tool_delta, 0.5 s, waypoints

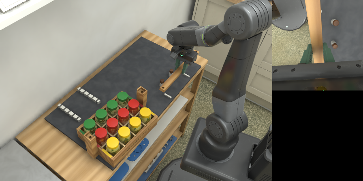R 237 914 907, 0 100 0, -80 0 60, 25. Base. Camera 1056, 2 77 64, 100 -3 0

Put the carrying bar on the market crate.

R602519447500500502476 B500500500
